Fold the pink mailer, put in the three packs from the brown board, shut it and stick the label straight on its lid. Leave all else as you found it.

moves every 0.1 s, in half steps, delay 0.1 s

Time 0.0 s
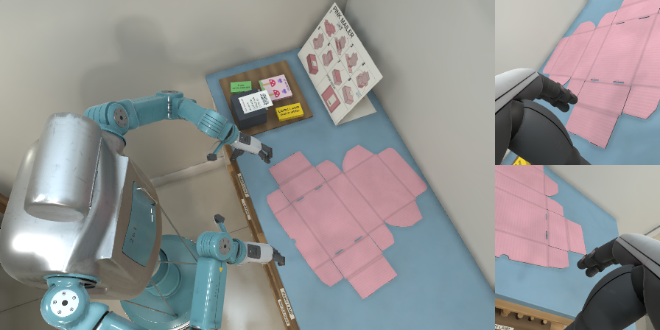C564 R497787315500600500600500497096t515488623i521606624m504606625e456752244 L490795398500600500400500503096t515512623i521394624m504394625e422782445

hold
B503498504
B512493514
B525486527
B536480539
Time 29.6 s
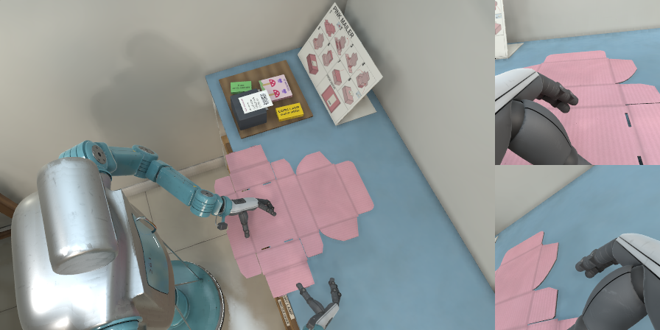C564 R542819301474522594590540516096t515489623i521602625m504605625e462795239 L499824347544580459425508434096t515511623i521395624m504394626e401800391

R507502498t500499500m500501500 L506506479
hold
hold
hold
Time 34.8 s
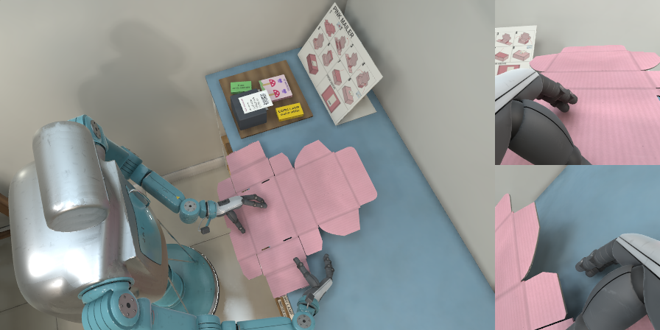C564 R542827324475515596589544516096t515488623i521601626m504606625e462791266 L491835361571563469436540435096t515512623i521394624m504394626e383805402

R495500567
R481500570
R479502569
R478502567
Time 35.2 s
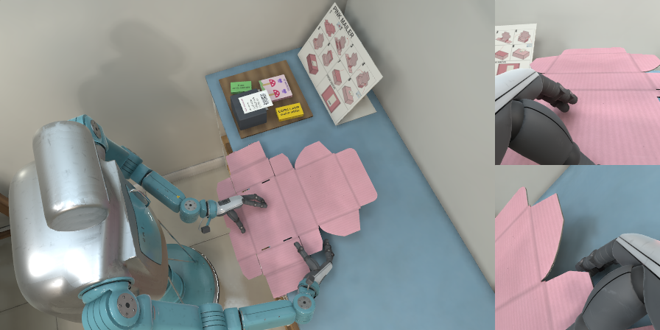C564 R539827339475516596589544516096t515488623i521601626m504606625e461793273 L491835361571563469436540435096t516512623i521394624m504394626e383805402

R476500561 L502500501499500502500
R476500538 L504500501496500509500
R480500518i500505498 L506498502493500517500
R483500504i500506498 L506496502491500522500
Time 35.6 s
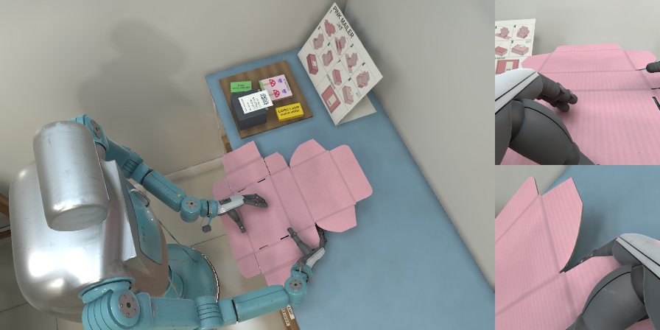C564 R534827347475516596589544516096t515488623i521601626m504606625e457795276 L492835362567567467433534434096t515511623i521394624m504393626e384805403

R482500502i500507498e487510484 L504498501490500524500t499500500
R482500502i500507498e489508479 L502500501490500526500t500501500
R483500500e490506481 L502502501488502530500
Re493504491 L502504501488502530500m499501500
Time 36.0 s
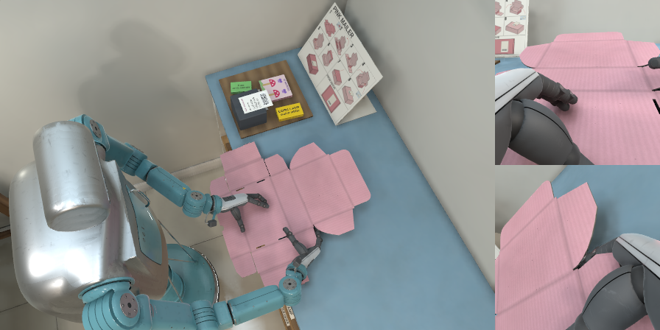C564 R531827348475516596588544516096t515488623i520609623m504606625e454797273 L492834362554575462429516432096t515511623i521394624m505392625e388804405

R497500501i501499500 L501508503488500525500m498503500
Ri501498501 L502512501487500521500
L500516500489500517500m496505501
Ri502498501 L498520499488502515500m496505502
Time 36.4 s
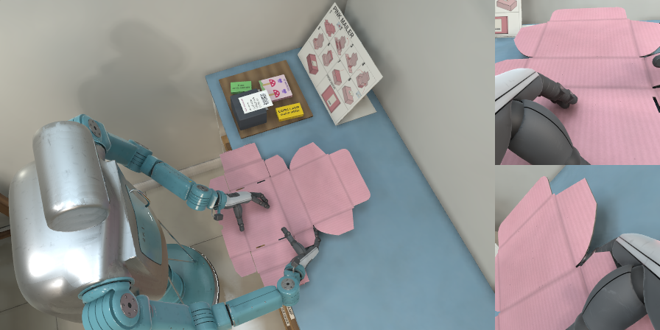C564 R530827348475516596588544516096t515488623i520609623m504606625e454797273 L492834362544579457427503431096t515512623i521394624m508390623e392802407

Ri503497501 L498522499489502513500m495506503
Ri503496502 L498522499m495508503
Ri503495502 L498522499494500509500m494509504
Ri503495502 Lm494509504
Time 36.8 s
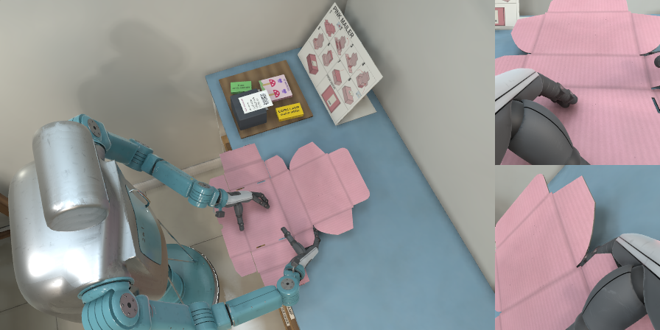C564 R530827348475516596588544516096t515488623i520608623m504606625e454797273 L492834362543578454427500432096t515512623i521394624m508390624e392802408

Ri504495502 Lm494509504
Ri504495502 Lm493510503
Ri504495502
Ri503495502 Lm492510503
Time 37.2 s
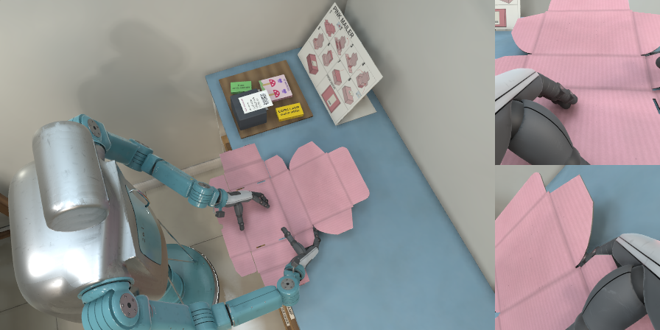C564 R530827347476516596588544515096t515488623i521607624m504606625e454797272 L492834362543578455427500431096t515512623i521394624m508391625e392802408

Ri503495502 Lm492511503
Lm492511503
Lm491512502
L495524496
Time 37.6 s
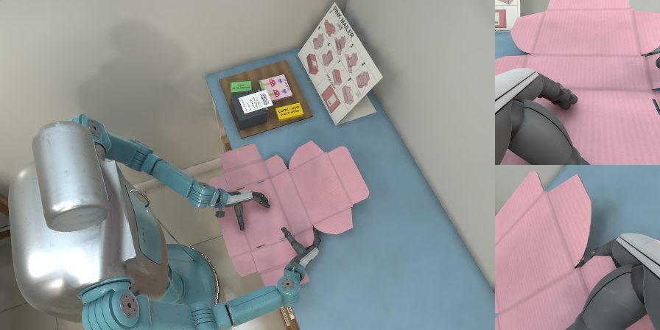C564 R530827347476516596588544515096t515487623i522605624m504606625e454797272 L492833362543578455427501431096t515512623i521394624m507392625e392802408

L497520497m491512502
L498516495m491512502
L500514496m491513502
Ri502497501 L503516497
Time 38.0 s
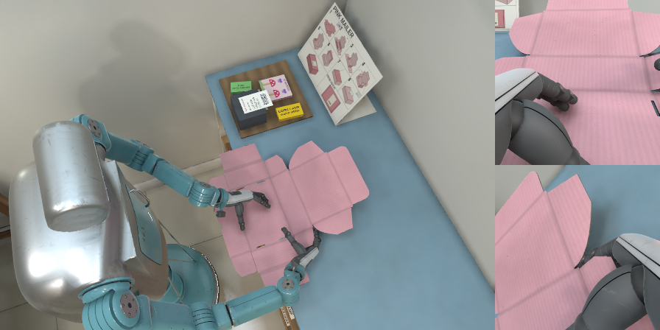C564 R531827347476516596588544515096t515487623i522605625m504606625e454797272 L493833362542578454427500432096t515512623i521394624m503393625e393802408

L510518495
L516520493m495511502
L518520492
Ri501498501 L517522490m499505502
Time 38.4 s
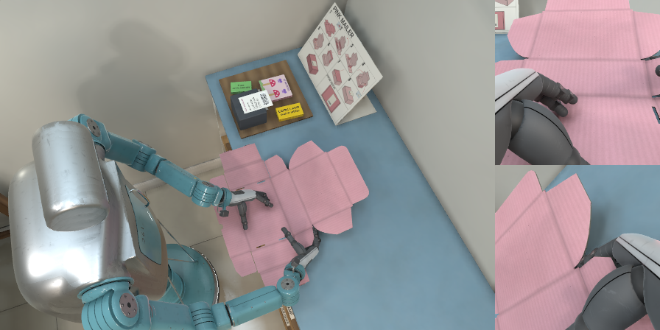C564 R530827347476516596589544515096t515487623i522605625m504606625e454797272 L496832363543579455428500431096t515512623i521394624m499401625e396802406

L513524490m499502502
L507526492m500499502e512496503
L503530493m500496502
Ri502498501 L501536492m500494502
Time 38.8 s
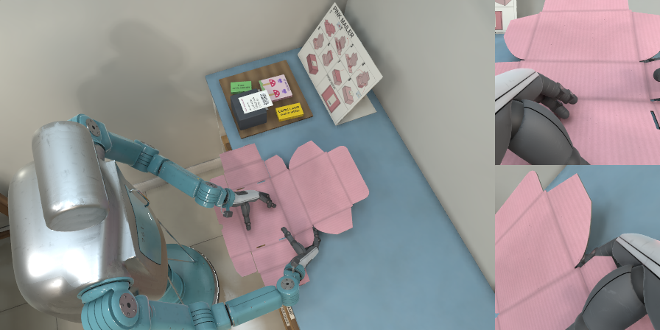C564 R530827347476516596589544515096t515487623i521606624m504606625e454797272 L498832362542579455428500431096t515512623i521394624m501403625e398801406

Lm499492502
L500534494m499490502
Lm498490501
Ri501496501 Lm497489501
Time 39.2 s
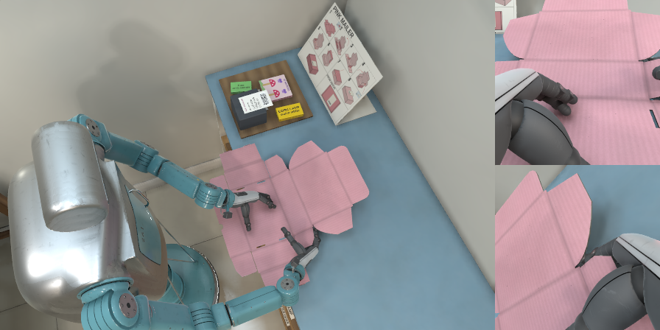C564 R530827347476516596589544515096t515488623i521607624m504606625e454797272 L498833362543578455428500431096t515512623i521394624m505400626e398801406

L501530496493502508500m496489500
L494530498487502499500m495489500
R499502504500498500500 L487532499480502490500m494489500
R486502514501492498500e500500494 L483532500478500485500m493491499
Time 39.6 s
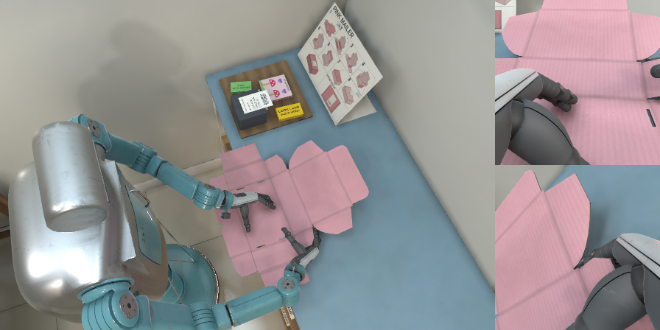C564 R531827347476515596589544515096t515488623i521604625m504606625e454797272 L497834361548573451428502431096t515512623i521394624m507392626e394803406

R475496520501488496500i501500500e502498490 L483528500478498485500m493494499
R482476519500484494500e509494488 L487524499483500493500m492499500
R491452512500484494500 Lm492504501
R492428503502484494500 Lm491509503
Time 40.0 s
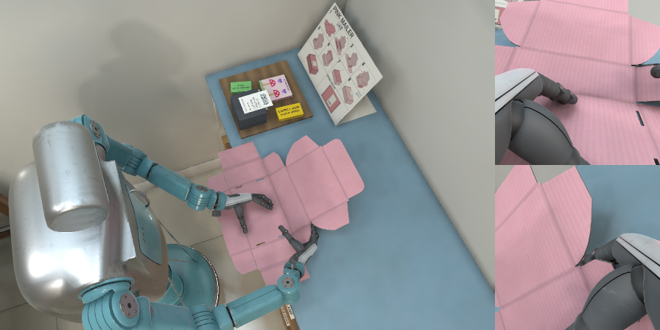C564 R528822350468516593588541523096t515488623i520606624m504606625e456796270 L495835361555564447428504430096t515512623i521394624m507380622e387804404

R483414493503486493500 Lm491514504
R465422484504490491500i504499501 Lm491519505
R446440479506494490500 Lm490523506
R428460476507496488500 Lm490526506
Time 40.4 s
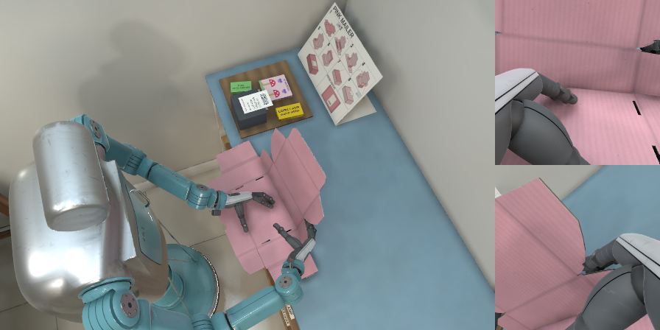C564 R521806347463516591589536530096t515488623i520606624m504607625e452797262 L495835361556564447428505430096t515512623i521394624m506384623e386804404

R417488471505498487500i504498501 Lm491522503
R419514470507500483500 Lm491520502
R429532472508500480500i501500500m500498500
R445538476506498479500i499500500 Lm492518502
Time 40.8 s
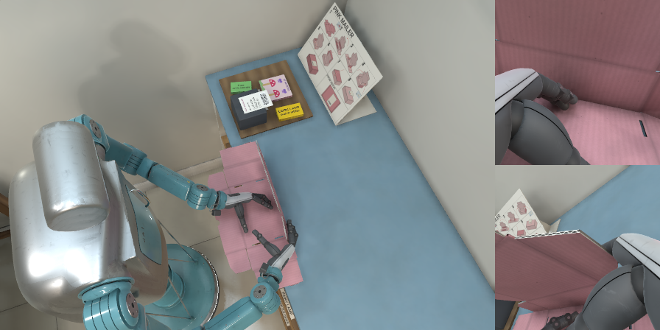C564 R504807341465517592592523531096t515488623i524604625m506609625e436802253 L495834361556563446428505431096t515512623i521394624m505395625e387804405

R456538480502498484500
R468536487499498487500i498502499m497495501
R478532491498498488500i498502499m497494501 Lm492513502
R488524493m496493501 Lm492512502
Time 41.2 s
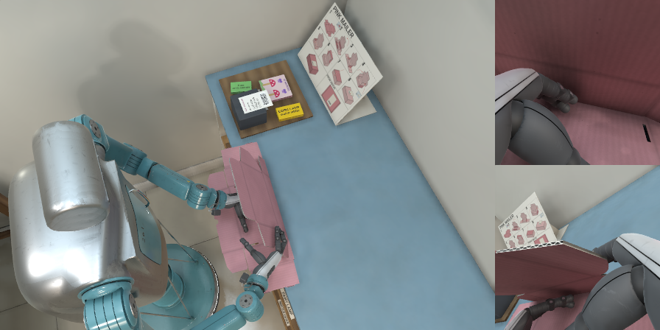C564 R497812338467520592594510532096t515488623i522603625m507610624e427803251 L495833361556563447428505431096t515512623i521394624m505396625e387804405

R503514499496498505500i499503499m496492502 Lm492511503
R536496512496500520500m495491502 Lm491511503
R569482527496500533500
R589492537492500536500m495493501 Lm491511502
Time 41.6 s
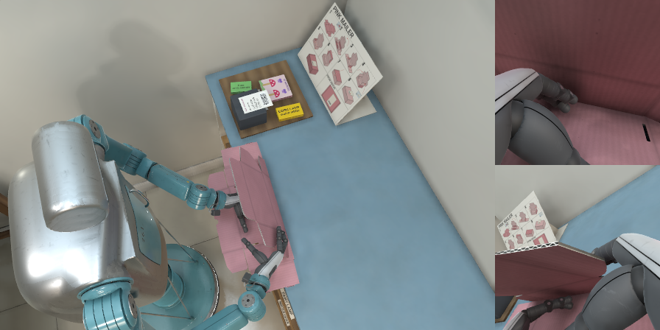C564 R503810340465518592593519532096t515488623i521606624m504606625e435802253 L495833361556563447428506430096t515512623i521394624m504396626e387804405

R592518539492500531500 Lm492510502
R582552532493502523500
R569574521494502515500m501503500 Lm492509501
R554572493492500510500m502505499 Lm492508501
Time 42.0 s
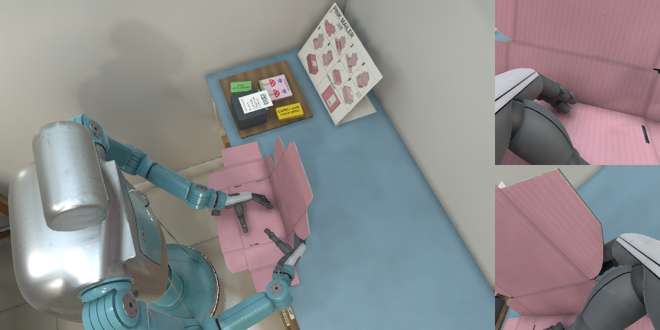C564 R520819346462515591588536531096t515488623i521606624m502601626e451798264 L495833361556563447428505430096t515512623i521394624m504396626e387804405

R543554461491500507500
R535536423492500503500m502503499
R527522405493500502500 Lm492507501
R516512433
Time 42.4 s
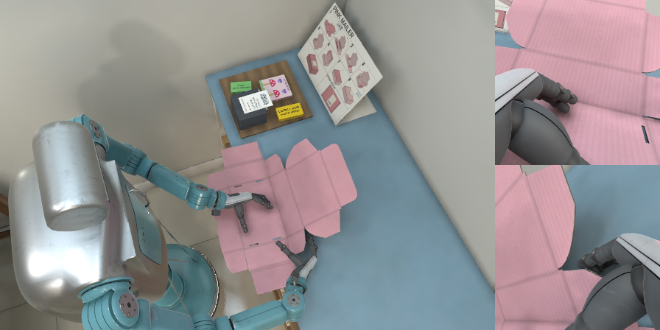C564 R527827333461518590587540530096t515488623i521606624m504606625e457795262 L495834361556563447428505431096t515512623i521394624m504395626e387804405

R506506474 Lm491507501
Lm492507501
Lm491506501
hold
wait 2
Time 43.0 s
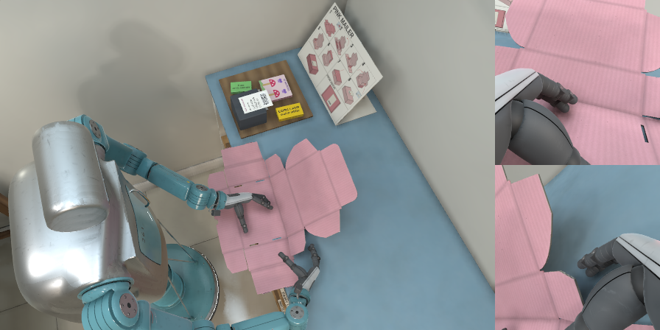C564 R527827329461519590587540529096t515488623i521606624m504606625e457794260 L495834361556563446428505431096t515512623i521394624m504395625e387804405

R503502503 Lm492506502
hold
Lm492505502
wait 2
R513482468 L498486499
R518464443498498499500t500501500i500499500 L497452503496502511500t500499500i500501500m495503501e517488528
